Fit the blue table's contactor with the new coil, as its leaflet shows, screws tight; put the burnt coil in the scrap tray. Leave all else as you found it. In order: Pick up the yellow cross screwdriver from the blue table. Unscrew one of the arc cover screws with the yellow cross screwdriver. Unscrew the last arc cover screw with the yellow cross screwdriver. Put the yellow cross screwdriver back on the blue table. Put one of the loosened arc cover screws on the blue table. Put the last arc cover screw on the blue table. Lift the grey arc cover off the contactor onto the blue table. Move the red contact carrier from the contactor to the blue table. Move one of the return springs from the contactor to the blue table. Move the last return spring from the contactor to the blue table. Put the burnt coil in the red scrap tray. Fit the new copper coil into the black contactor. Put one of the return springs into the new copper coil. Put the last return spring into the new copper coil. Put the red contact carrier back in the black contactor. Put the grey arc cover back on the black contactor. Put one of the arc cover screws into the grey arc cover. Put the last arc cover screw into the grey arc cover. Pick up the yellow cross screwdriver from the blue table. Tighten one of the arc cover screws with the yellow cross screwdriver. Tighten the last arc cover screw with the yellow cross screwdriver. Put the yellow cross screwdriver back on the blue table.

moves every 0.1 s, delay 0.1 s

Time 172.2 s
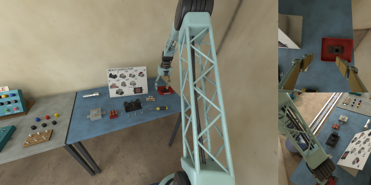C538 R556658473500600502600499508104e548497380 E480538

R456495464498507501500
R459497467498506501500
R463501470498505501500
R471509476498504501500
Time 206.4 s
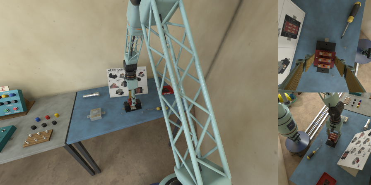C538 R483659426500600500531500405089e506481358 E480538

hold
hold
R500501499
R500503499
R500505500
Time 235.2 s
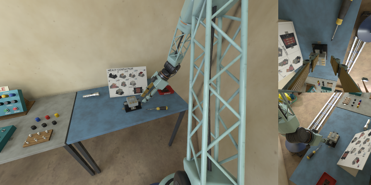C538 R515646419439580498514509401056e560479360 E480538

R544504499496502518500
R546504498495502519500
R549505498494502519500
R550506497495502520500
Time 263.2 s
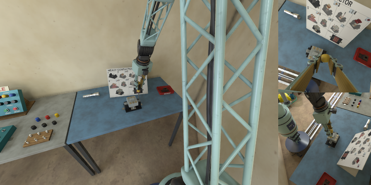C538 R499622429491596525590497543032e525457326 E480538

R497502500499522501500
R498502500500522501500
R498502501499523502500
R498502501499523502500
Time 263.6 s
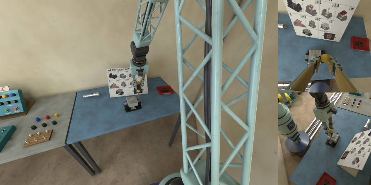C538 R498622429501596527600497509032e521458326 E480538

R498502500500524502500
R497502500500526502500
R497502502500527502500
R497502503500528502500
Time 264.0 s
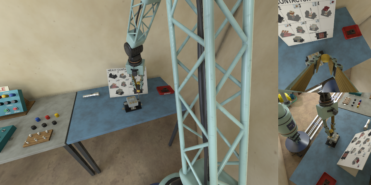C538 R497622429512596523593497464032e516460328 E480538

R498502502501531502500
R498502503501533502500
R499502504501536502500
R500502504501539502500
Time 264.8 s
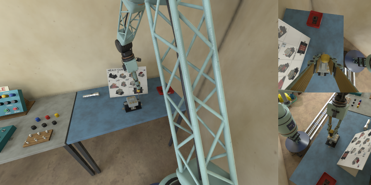C538 R496622431526597499509497400032e508471345 E480538

R503502503502548500500
R503502502502543500500
R502502501501536499500
R501502499502527499500
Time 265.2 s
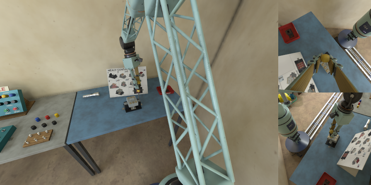C538 R496622433519597483442497418032e511476353 E480538

R500502499501517499500
R500502499501508499500
hold
hold
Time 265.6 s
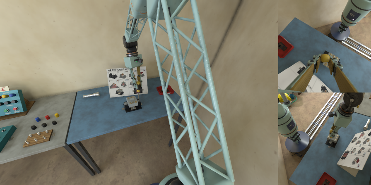C538 R496622432517597480425499434032e512477354 E480538

hold
R500499499500493500500
R499496498500484501500
R499495496500474500500
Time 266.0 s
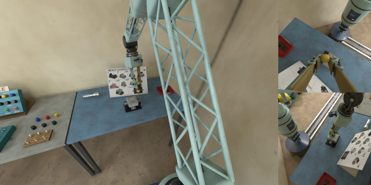C538 R496622432517597482430499428032e512475352 E480538

R498496496500466500500
R499498496500459500500
R501498496500453500500
R501498496501452500500
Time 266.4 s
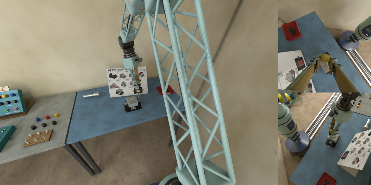C538 R496620430524597493480498402032e509470344 E480538

R501499497501452500500
R502499497501455500500
R502499498500459500500
R503499498500461501500
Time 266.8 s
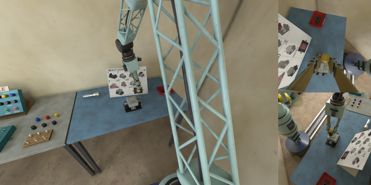C538 R497620429522597513556499417032e512463334 E480538

R503499499499463501500
R502499499500466501500
R501499500500468500500
R502499500500470500500
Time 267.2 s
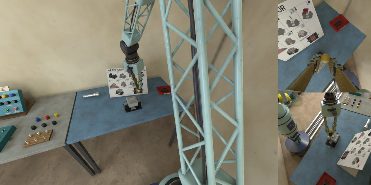C538 R497620429513597522588499453032e517459328 E480538

R502500500499472500500
R502500500499474500500
R502500500500475501500
R502499500500475501500
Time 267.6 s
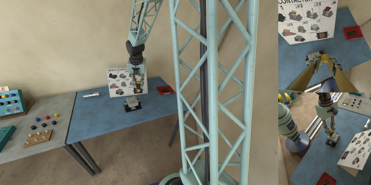C538 R498620429503597525600498493032e522457325 E480538

R502499500500476500500
R501500501500477500500
R501500501500477500500
R502500501500476500500
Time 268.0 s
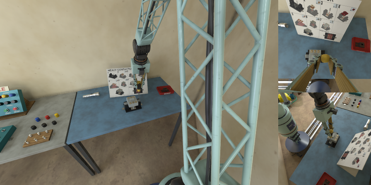C538 R499620429494597525595498530032e525457326 E480538

R502500501500476501500
R501499501500476501500
R501499501500475500500
R501500502499474500500
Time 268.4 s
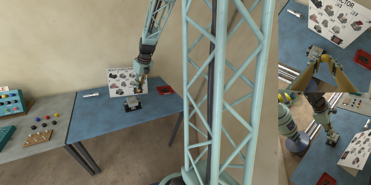C538 R499620430485597521578498563032e529458328 E480538

R501501503499472500500
R501501503500470501500
R501500503500468501500
R501499502500465500500
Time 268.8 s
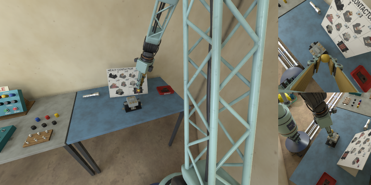C538 R500620431478597512543499590032e532460334 E480538

R499500503500464500500
R499501503500462500500
R499501503500459500500
R498501503500458501500
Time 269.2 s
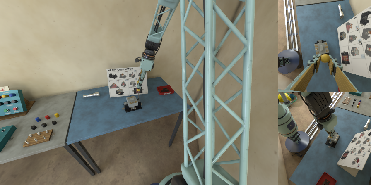C538 R500620432475597498487498599032e532466343 E480538

R498500501500460500500
R499501501500465500500
R500502500500474500500
R501503500500483500500
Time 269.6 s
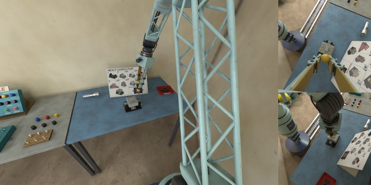C538 R499620432480597485435498576032e529471350 E480538

R500503499500492500500
R500504499500499500500
R501503499500507500500
R502502498500515500500
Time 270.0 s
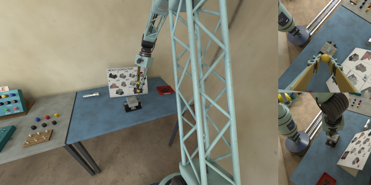C538 R499622432481597483428499570032e529471351 E480538

R502502497500526499500
R501502496500534499500
R500502496499540499500
R500502497498544499500
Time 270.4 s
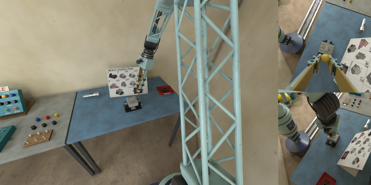C538 R500622431475597494464497593032e532466343 E480538

R499502497497542499500
R498502498498538500500
R498502498498536500500
R498502499497533500500
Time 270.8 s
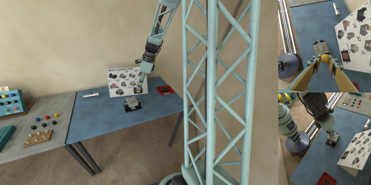C538 R500622430476597510527496596032e531460334 E480538

R499502499497531501500
R499502499498529501500
R499502498499528501500
R498502499498526501500
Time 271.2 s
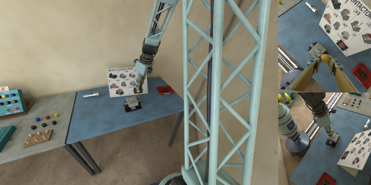C538 R499622429483597520568497573032e529458329 E480538

R498502500498524501500
R499502500499523501500
R498502499499523501500
R498502499499523501500
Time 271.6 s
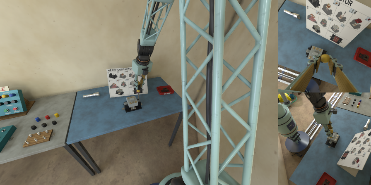C538 R498622429492597524591497542032e525457326 E480538

R498502500499523501500
R499502500499523502500
R499502501499523502500
R498502501499523502500
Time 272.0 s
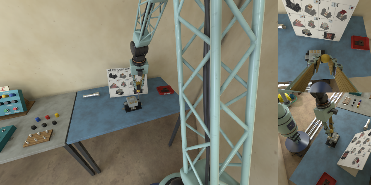C538 R498622429501597526600498507032e521458326 E480538

R498502500500524501500
R498502501500526501500
R498502502500528501500
R498502503500529502500
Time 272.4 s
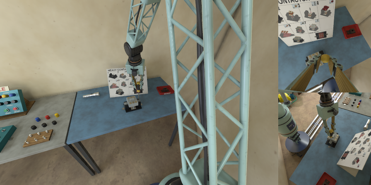C538 R497622429511597523595497468032e516460329 E480538

R498502502501532502500
R499502503501535502500
R498502504501538501500
R499502504502540501500
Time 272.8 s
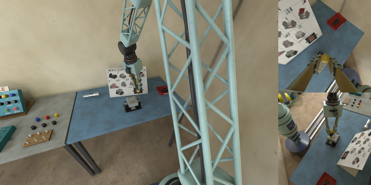C538 R496622430521597514566497425032e511464335 E480538

R500502504502542501500
R502502504502545501500
R502502504502547501500
R503502503502548500500
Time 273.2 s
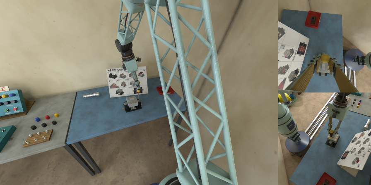C538 R496622431525597498504497400032e509471345 E480538

R502502503502547500500
R503502502502542499500
R502502501502534499500
R501502500501525499500
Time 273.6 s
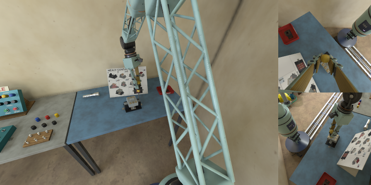C538 R497622432519597483441497420032e512476353 E480538

R500502499501515499500
R500502499501506499500
hold
R500502500500500500500
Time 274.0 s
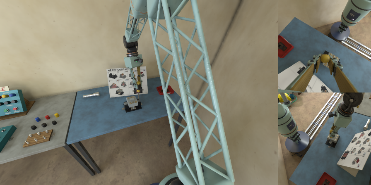C538 R497622432516597481426499433032e512476354 E480538

hold
R500501500500497500500
R500498498501490501500
R499496497501482501500
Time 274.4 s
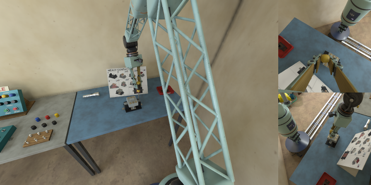C538 R496622432516597481428499431032e512475353 E480538

R499495496500473500500
R499496497500464500500
R500499497500456500500
R500498496500452500500
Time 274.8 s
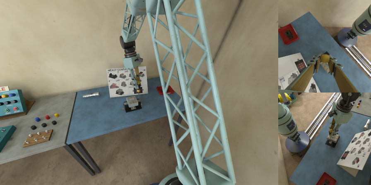C538 R496621431522597490467498406032e510471346 E480538

R501499497501452499500
R502499497501453500500
R502498497500456500500
R502498499500458500500
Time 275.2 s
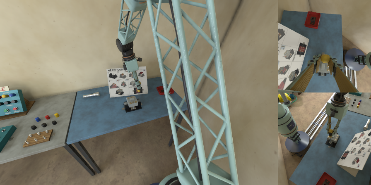C538 R497621429523597509539499408032e511464335 E480538

R502499499500461501500
R502500499499464501500
R502499499500466501500
R502499500500469500500
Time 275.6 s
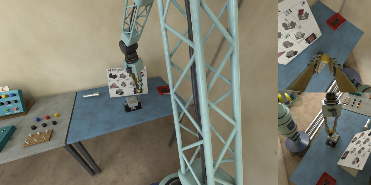C538 R497620429515597520584499446032e516460329 E480538

R502499500500470500500
R501500501499472500500
R502500500499474500500
R502500500500474501500
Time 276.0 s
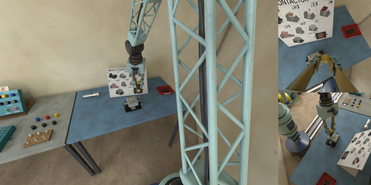C538 R498620429505597524599498488032e521458326 E480538

R501500500500475501500
R502499500500476500500
R501500501500476500500
R501499501500476500500
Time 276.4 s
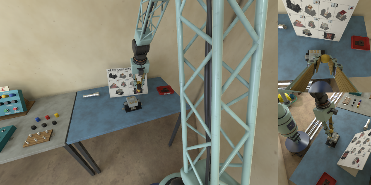C538 R499620429495597524597498526032e525457326 E480538

R502500501500476501500
R501500501499475501500
R501500502500474500500
R501500502500474500500
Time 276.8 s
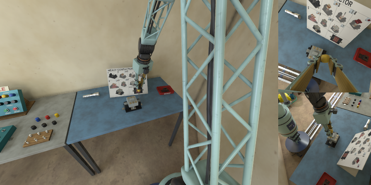C538 R499620430487597520580498560032e528458328 E480538

R502500502500473500500
R501500502500470500500
R500500502500468501500
R500500502499467501500
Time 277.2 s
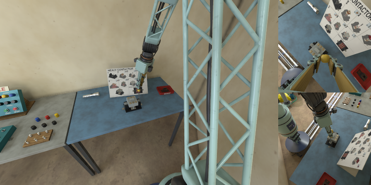C538 R500620431480597513546498589032e531460333 E480538

R500500503499464500500
R499501503500461500500
R499500502500459500500
R499500502500459500500
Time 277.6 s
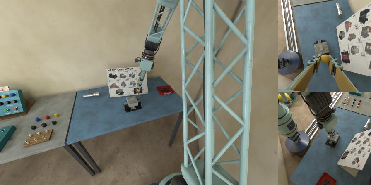C538 R499620432476597499491499600032e531465342 E480538

R499500502500460500500
R499501501499463500500
R499502500499471500500
R500503500500480500500
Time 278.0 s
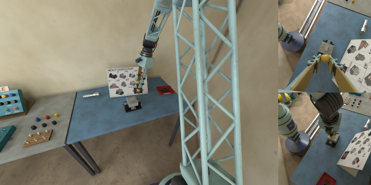C538 R499620432481597485437499578032e529470350 E480538

R500503499500489500500
R500504499
R501504499500505500500
R502502498501513500500
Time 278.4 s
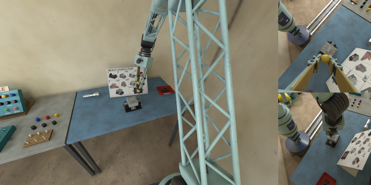C538 R499622432482597483427499569032e529471351 E480538

R502502497501523500500
R501502497499532499500
R501502497499538499500
R500502497499541499500
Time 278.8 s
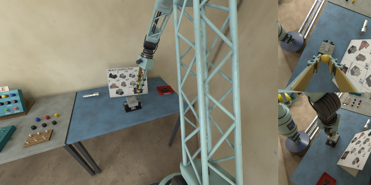C538 R500622431476597493460497592032e532466344 E480538

R499502497498541499500
R498502498497539499500
R498502499497537500500
R499502498498534500500
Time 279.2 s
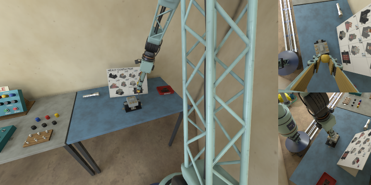C538 R499622430477597510528497596031e531461335 E480538

R499502499498531500500
R498502499498530500500
R498502499498528501500
R499502499499527501500
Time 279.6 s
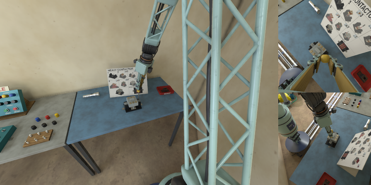C538 R499622429483597518564497576031e529458329 E480538

R499502500499526501500
R498502500499524501500
R498502500499523501500
R499502500499523502500
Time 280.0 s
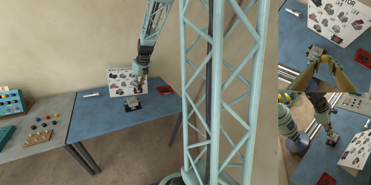C538 R498622429491597523589497546031e525458327 E480538

R499502500499523501500
R498502500500523501500
R498502500500523501500
R499502501500524501500
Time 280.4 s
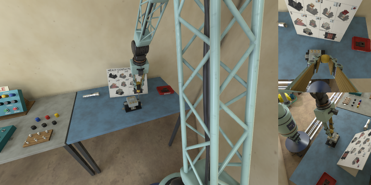C538 R497622429501597525600497507031e521458327 E480538

R498502501500525501500
R498502501500526501500
R498502501500528501500
R499502502500530502500
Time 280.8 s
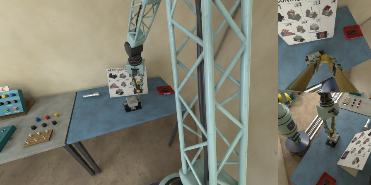C538 R497622429511597522594497466031e517460329 E480538

R498502502501532502500
R499502503501534502500
R499502503501537501500
R499502503501539501500
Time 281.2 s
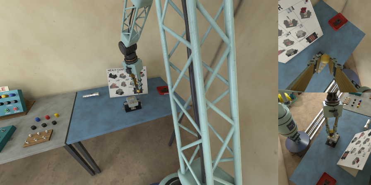C538 R496622430520597515569497428031e512464335 E480538

R500502504501541501500
R501502504502544501500
R501502504502547500500
R502502503502548500500
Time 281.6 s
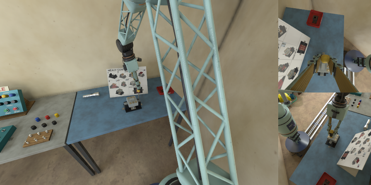C538 R496622431525597500510497401032e509471345 E480538

R502502503502548500500
R503502501502543500500
R502502501502537499500
R501502500502528499500
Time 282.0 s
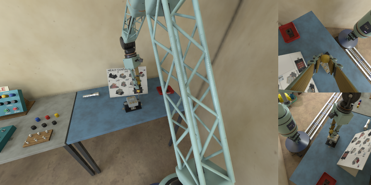C538 R497622432519597484444497417031e512475352 E480538

R500502500501518499500
R499502500501508499500
hold
R500502499501500500500
